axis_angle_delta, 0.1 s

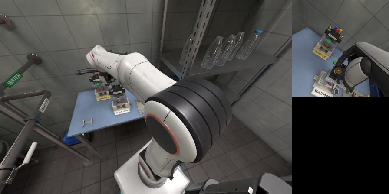R 574 -48 1029, 0 0 -100, 92 -38 0, 14, tips 11 42 177, 32 90 179, 9 64 99, -14 59 89, -31 58 80. Base. Camera 3 103 1461, 54 -46 -70, -65 -76 0

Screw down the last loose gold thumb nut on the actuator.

position: 0.0 0.0 0.0; gripper: 0.2; thumb: -0.9 0.9 -0.1; index: 0.9 -0.8 -0.1; middle: 0.0 0.0 0.0; little: 0.0 0.0 0.0
base: 0.0 0.0 0.0
